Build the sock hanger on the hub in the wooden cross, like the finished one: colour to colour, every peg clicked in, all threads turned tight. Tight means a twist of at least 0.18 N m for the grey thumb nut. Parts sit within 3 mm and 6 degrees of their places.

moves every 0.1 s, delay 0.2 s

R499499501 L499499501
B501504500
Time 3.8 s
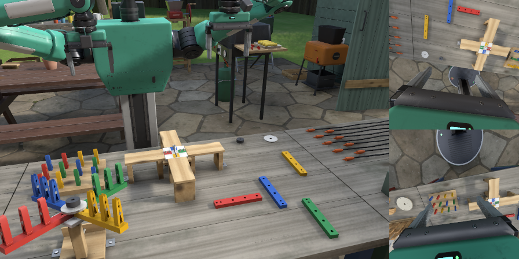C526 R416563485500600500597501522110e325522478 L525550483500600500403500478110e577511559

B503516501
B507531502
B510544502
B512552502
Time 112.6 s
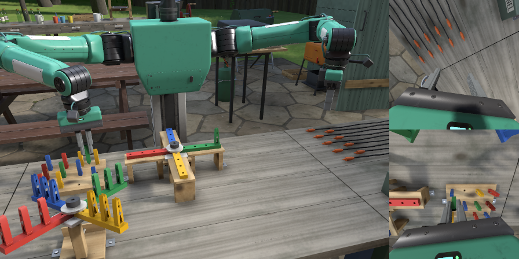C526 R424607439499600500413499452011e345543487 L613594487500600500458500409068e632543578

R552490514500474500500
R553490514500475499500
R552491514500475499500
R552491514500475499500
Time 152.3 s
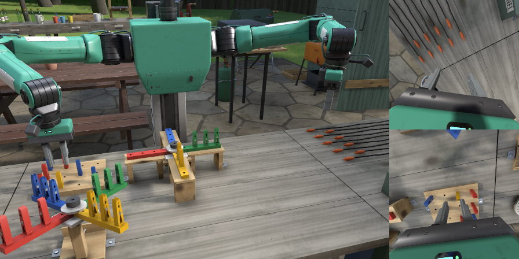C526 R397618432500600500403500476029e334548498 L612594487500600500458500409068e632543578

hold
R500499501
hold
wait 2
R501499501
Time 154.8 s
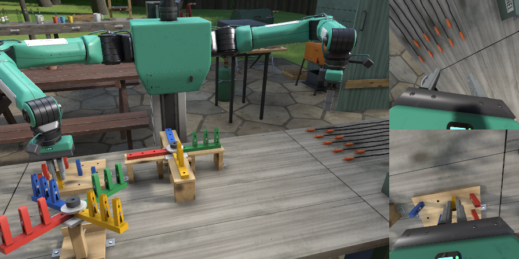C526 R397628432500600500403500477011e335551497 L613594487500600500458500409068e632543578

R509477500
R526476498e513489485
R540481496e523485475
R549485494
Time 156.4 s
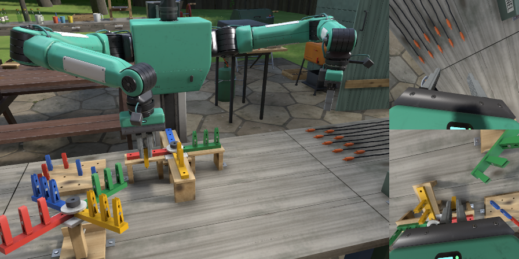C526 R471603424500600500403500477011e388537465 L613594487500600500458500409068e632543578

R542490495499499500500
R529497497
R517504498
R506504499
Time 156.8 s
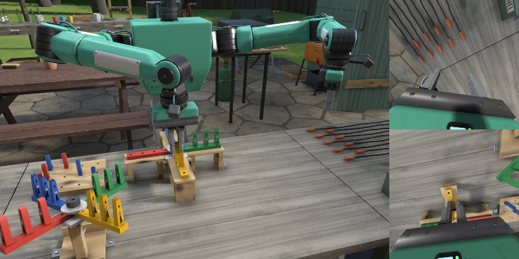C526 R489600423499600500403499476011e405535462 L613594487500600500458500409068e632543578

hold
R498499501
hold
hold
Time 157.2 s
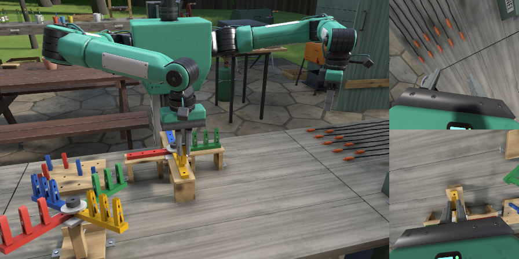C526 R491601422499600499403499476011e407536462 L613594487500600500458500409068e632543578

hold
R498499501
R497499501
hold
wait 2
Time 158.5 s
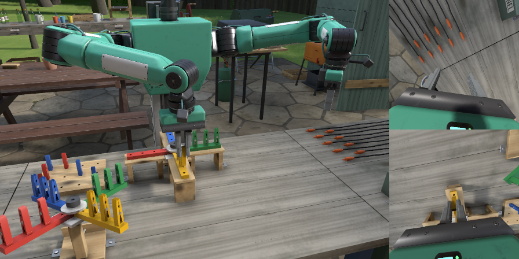C526 R491605422499600500403499476011e408538461 L613594487500600500458500409068e632543578

R498505501
R498504501
R499509501
R499515501
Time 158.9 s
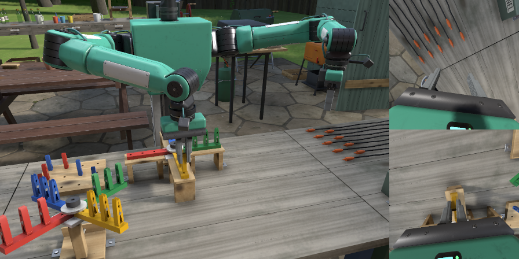C526 R491608422499600499403499475011e407539461 L613594487500600500458500409068e632543578

R499514501
hold
R499507501
R499503501
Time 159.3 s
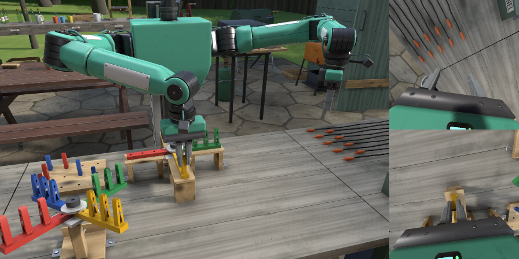C526 R491610422499600499403499475011e408540461 L613594487500600500458500409068e632543578

R499502501
hold
hold
R499502501500500499515
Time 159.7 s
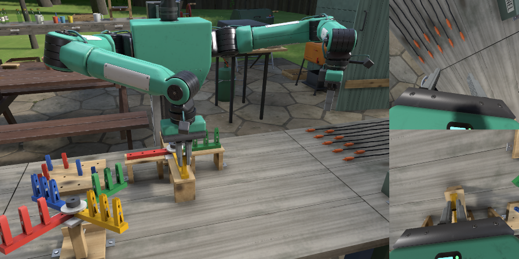C526 R491610422499600499403499475011e408540461 L613594487500600500458500409068e632543578

hold
hold
hold
hold
hold
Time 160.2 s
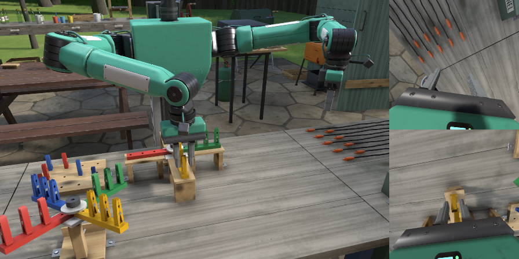C526 R491611422500600500403500475026e407541461 L613594487500600500458500409068e632543578

hold
R499486501
R497474501
R489473503
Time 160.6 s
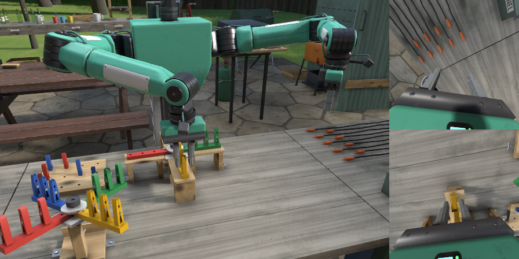C526 R491608422500600500403500475026e407540461 L613594487500600500458500409068e632543578

R480480506500500500503
R466491509
R454500511
R449507512e455500511
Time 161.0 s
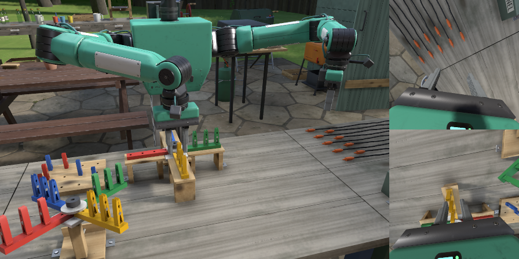C526 R483600424500600499403500475029e398535463 L613594487500600500458500409068e632543578

R449510513
R450512514
R450513513
R450513513500501501500
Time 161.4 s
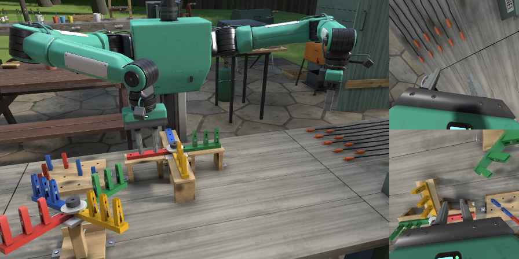C526 R461604429500600499403500475029e377536468 L613594487500600500458500409068e632543578

R450513513
R451512512e463506522
R451512513
R454512512
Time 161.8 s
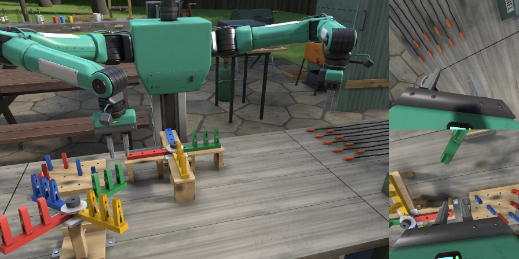C526 R439611433500600499403499476029e358540477 L613594487500600500458500409068e632543578

R458513511
R472514507
R486514504
R496509502
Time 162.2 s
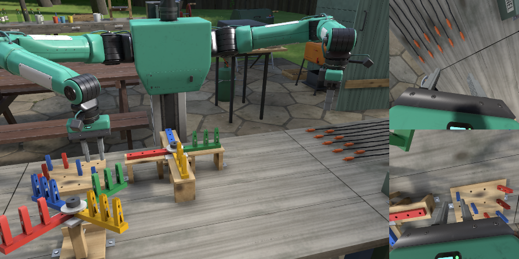C526 R422616437500600499403500476029e345544487 L612594487500600500458500409068e632543578

hold
hold
hold
hold
hold
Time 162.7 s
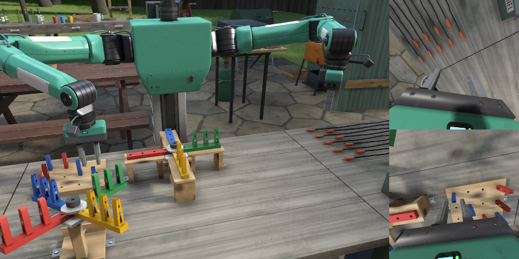C526 R421619437499600499403499476029e344545487 L613594487500600500458500409068e632543578

hold
R501499501
hold
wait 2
R499510501500501499500
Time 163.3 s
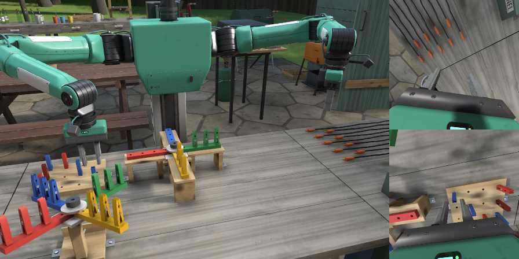C526 R421619438499600499403499476029e345545487 L613594487500600500458500409068e632543578

R500519501500501499495
R500520501500501500500
R500516501
R499510501e503501497
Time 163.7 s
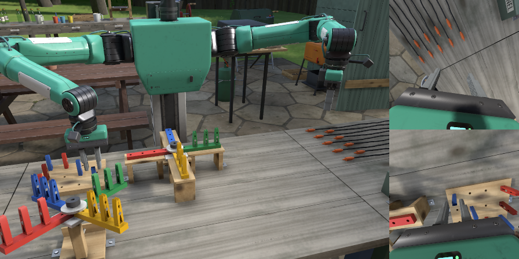C526 R422625437500600499403500477024e345548486 L613594487500600500458500409068e632543578

R499505501500500500500
hold
hold
R500499501500500500476
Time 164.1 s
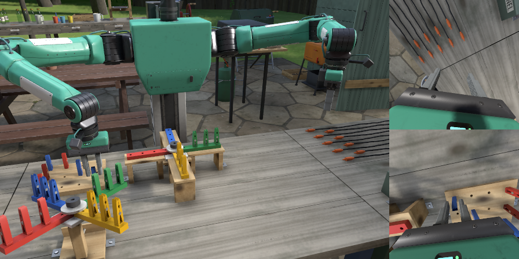C526 R421628438500600499403500478024e346548485 L613594487500600500458500409068e632543578

hold
hold
hold
hold
hold
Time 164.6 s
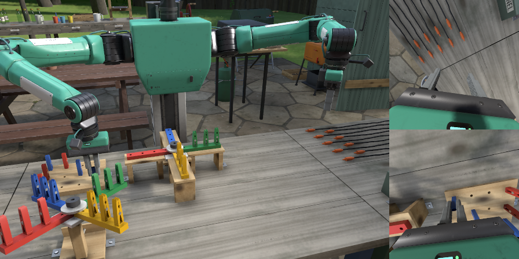C526 R421628438500600500403499478011e346548485 L613594487500600500458500409068e632543578

R502486502
R507472504
R519465511
R529464517
R535464521e518481488
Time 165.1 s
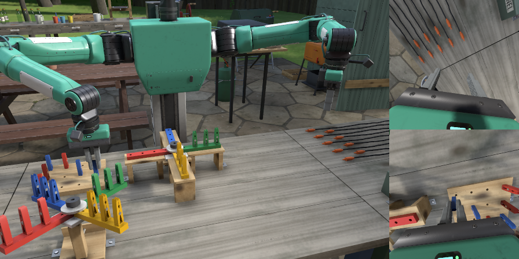C526 R427617441500600499403500478011e346545485 L613594487500600500458500409068e632543578

R537466521e520480487
R539473523500501500500e524483485
R542481525e527485483
R544487527e532487481
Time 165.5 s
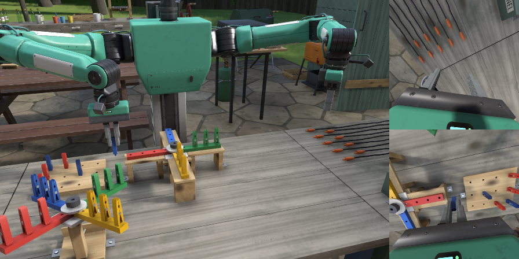C526 R441605449499600499402499478011e355537480 L613594487500600500458500409068e632543578

R546491527501501499500e537489480
R546493527e539489481
R545493527
R543493526
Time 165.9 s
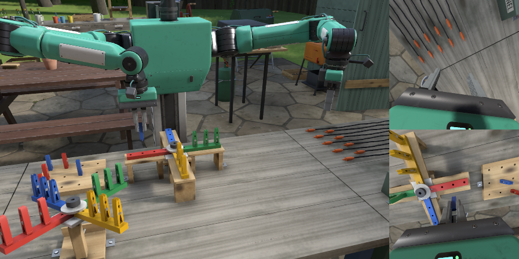C526 R461601461499600500402499479011e370531473 L613594487500600500458500409068e632543578

R538495523
R527501516
R515507510
R505506505
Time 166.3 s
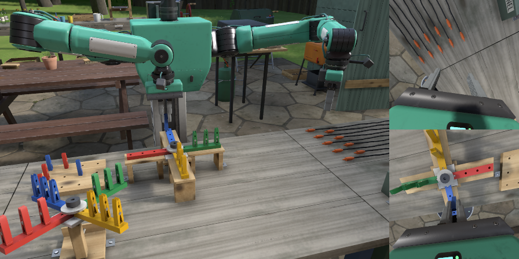C526 R478600471500600500402499479011e386528467 L613594487500600500458500409068e632543578

hold
hold
hold
hold
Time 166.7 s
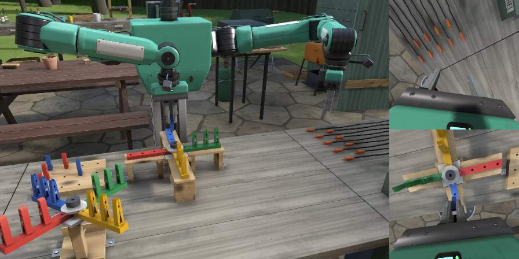C526 R479601472500600500402500479011e388529467 L613594487500600500458500409068e632543578

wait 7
R498500501
hold
hold
R499499501
hold
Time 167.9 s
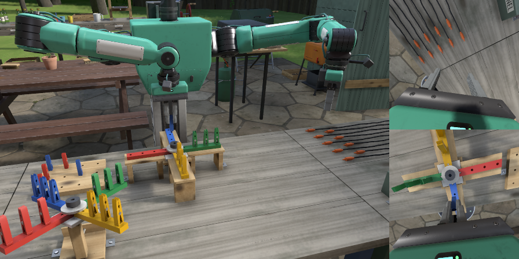C526 R479601472500600500402500479011e388529467 L613594487500600500458500409068e632543578

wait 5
R498508501500499500500
R498517500500498500500
R498515500500498500500
R498509500
R499505502
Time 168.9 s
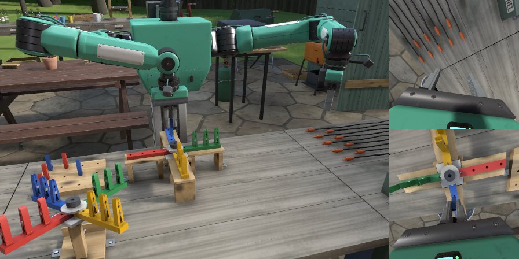C526 R479606472500600500403500477011e388532466 L613594487500600500458500409068e632543578

R499504502e503498500
R499509501e503501499
R499514500e503508497
R498514500
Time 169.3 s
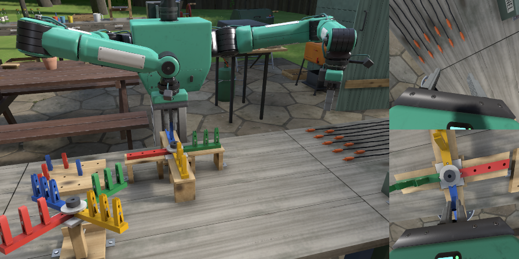C526 R479609472500600499403500477011e389531466 L613594487500600500458500409068e632543578

R498512500
R498506500
R498502500
R499501500
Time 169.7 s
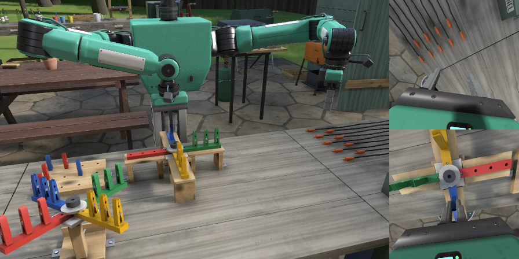C526 R479610472500600500403500477011e389532465 L613594487500600500458500409068e632543578

hold
hold
hold
R498501501500500500515
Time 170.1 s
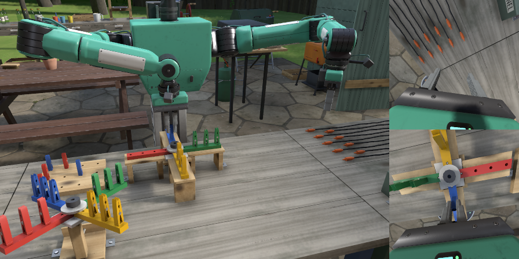C526 R479610472500600500403500477011e389532465 L613594487500600500458500409068e632543578

hold
hold
hold
hold
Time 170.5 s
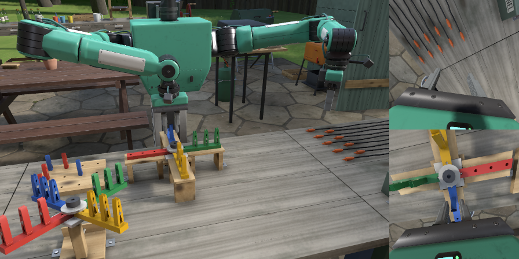C526 R478611472500600500403500477026e389533465 L613594487500600500458500409068e632543578

hold
R499486500
R497473499
R488473497
R477483495500500500503
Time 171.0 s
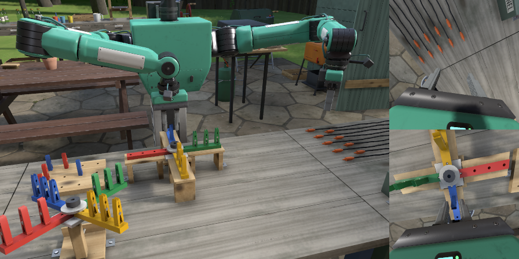C526 R478603471500600500403500477026e388530466 L613594487500600500458500409068e632543578

R463494490
R452503486
R447509485e454510520
R448511486
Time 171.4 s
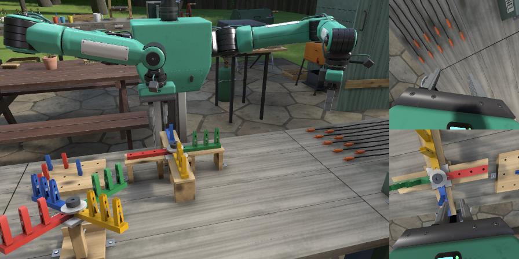C526 R464601467500600500403500477029e372531472 L613594487500600500458500409068e632543578

R449511486
R448512486
R448512485499500501500
R448512485e466512528
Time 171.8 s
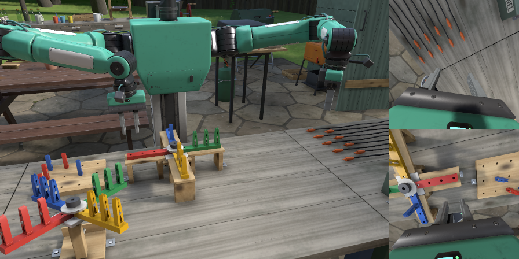C526 R441607460500600500403500477029e352537482 L613594487500600500458500409068e632543578

R448512485
R449511486
R452511487
R456512488
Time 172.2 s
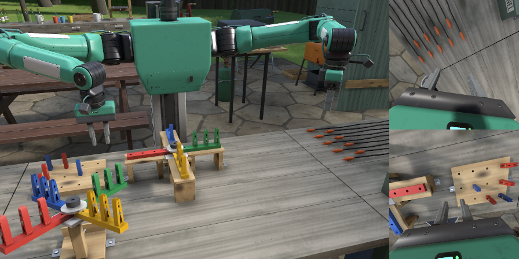C526 R419612452500600500403500477029e337544495 L613594487500600500458500409068e632543578

R470514492
R485514496
R495509498
hold
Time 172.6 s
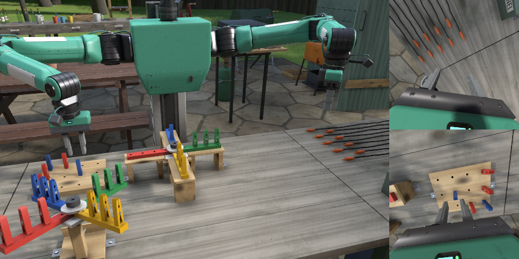C526 R406618448500600500403500477029e331548502 L612594487500600500458500409068e632543578

hold
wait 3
R501499501
hold
hold
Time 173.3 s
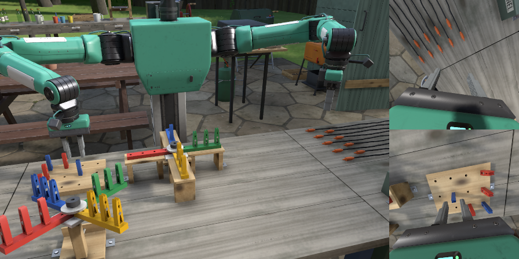C526 R406619448499600500403499477029e331549501 L613594487500600500458500409068e632543578

hold
R500510501e503498496
R501519501500500500495
R501519501
